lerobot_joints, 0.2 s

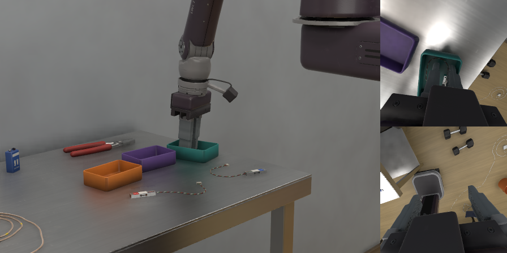R joints 16 14 25 104 0 38 -16, 404 -287 280, 0 0 -100, 0 -100 0, 94. L joints -9 68 19 67 -8 22 41, 534 128 25, 9 4 -100, 42 -91 0, 18. Torso joints 866. Camera -595 927 404, 79 -56 -24, -58 -81 -1
{"right_j1.pos": 15.9, "right_j2.pos": 13.6, "right_j3.pos": 24.6, "right_j4.pos": 104.0, "right_j5.pos": 0.0, "right_j6.pos": 37.8, "right_j7.pos": -15.8, "right_grip.pos": 100, "left_j1.pos": -8.8, "left_j2.pos": 67.7, "left_j3.pos": 18.7, "left_j4.pos": 67.4, "left_j5.pos": -8.5, "left_j6.pos": 21.8, "left_j7.pos": 41.2, "left_grip.pos": 19, "t1.pos": 866.5}

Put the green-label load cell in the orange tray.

{"right_j1.pos": 15.9, "right_j2.pos": 13.6, "right_j3.pos": 24.6, "right_j4.pos": 104.0, "right_j5.pos": 0.0, "right_j6.pos": 37.8, "right_j7.pos": -15.8, "right_grip.pos": 100, "left_j1.pos": -9.2, "left_j2.pos": 68.7, "left_j3.pos": 18.2, "left_j4.pos": 66.2, "left_j5.pos": -8.3, "left_j6.pos": 22.6, "left_j7.pos": 41.4, "left_grip.pos": 19, "t1.pos": 866.4}
